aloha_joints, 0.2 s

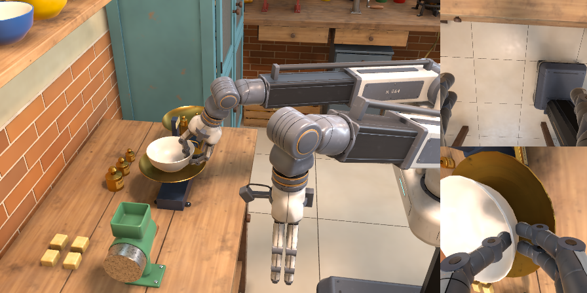R joints -26 96 229 -16 -76 -143, 735 92 162, 43 -10 -90, -89 15 -44, 3, tips 0 -10 145, 12 9 146, -12 10 146. L joints 40 112 161 0 -112 50, 462 520 284, 0 0 -100, 0 -100 0, 126, tips 0 75 145, 12 -74 147, -12 -74 147. Torso joints 664. Camera 479 1120 896, 14 -82 -55, -99 -15 -1
[0.705, 1.951, 0.161, 0.000, -1.952, 0.866, 1.00, 0.000, 0.075, 0.145, 0.012, -0.074, 0.147, -0.012, -0.074, 0.147, -0.456, 1.677, 0.229, -0.286, -1.324, -2.494, 0.02, 0.000, -0.010, 0.145, 0.012, 0.009, 0.146, -0.012, 0.010, 0.146, 0.664]

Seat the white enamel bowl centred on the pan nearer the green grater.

[0.705, 1.951, 0.161, 0.000, -1.952, 0.866, 1.00, 0.000, 0.075, 0.145, 0.012, -0.074, 0.147, -0.012, -0.074, 0.147, -0.457, 1.677, 0.229, -0.287, -1.324, -2.493, 0.17, 0.000, -0.023, 0.145, 0.012, 0.021, 0.146, -0.012, 0.022, 0.146, 0.664]
